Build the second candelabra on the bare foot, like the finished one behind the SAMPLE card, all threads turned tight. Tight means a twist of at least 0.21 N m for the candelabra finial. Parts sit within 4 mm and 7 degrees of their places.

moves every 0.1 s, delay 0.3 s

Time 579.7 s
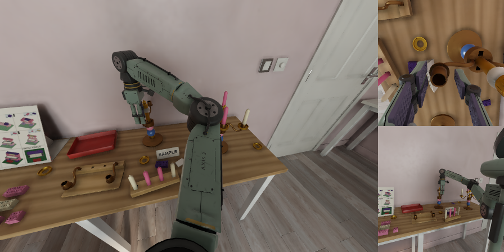C536 R443584379501600500496500600043e511552329

R490464480500499500500
R483471469500498500500e495483493
R479490463501498500500e501490495
R478507460501498500500e504499499
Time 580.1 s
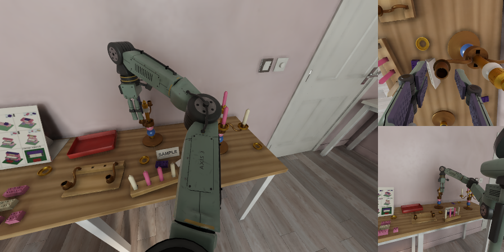C536 R442575377500600500496500600047e509549328

R480523462500498500500e506508503
R482531466500497500500e505513505
R483536468500497501500e505515505
R483539469500498501500e503516506
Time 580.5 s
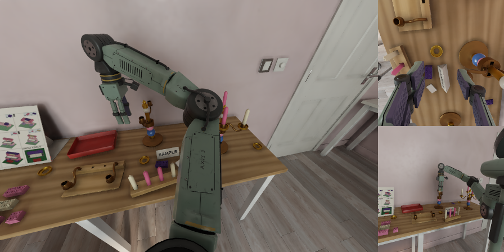C536 R433572361501600502493498600052e509545326

R484539470500498500500e500515506
R484538470500497500500e497515506
R484538470e495515506
R483539469500498501500e493515506
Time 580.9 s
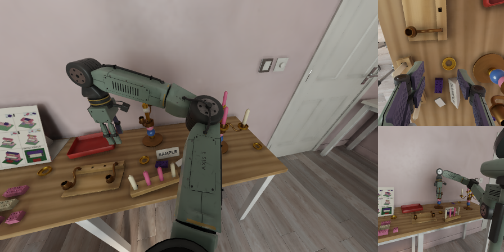C536 R424590346500600503489497599052e510552329

R484537471500497501500e491513505
R486534474
R489526479500498500500
R492518485
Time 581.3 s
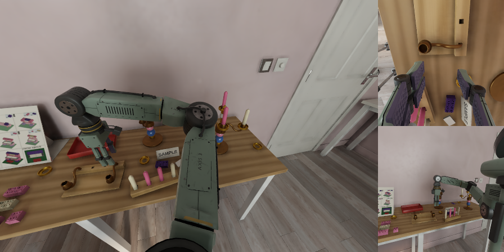C536 R418604335500600504486496599052e508556331

R496509493
R499503498
hold
hold
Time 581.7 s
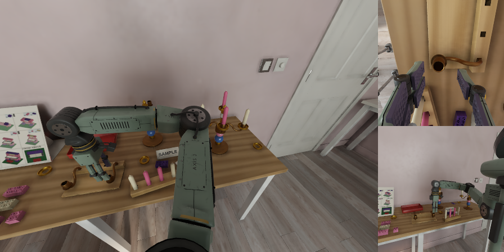C536 R414614327500600504484496599052e504561332

R500514500500500501485
R499527500
R500528500e501511502
R500518500
R500508500
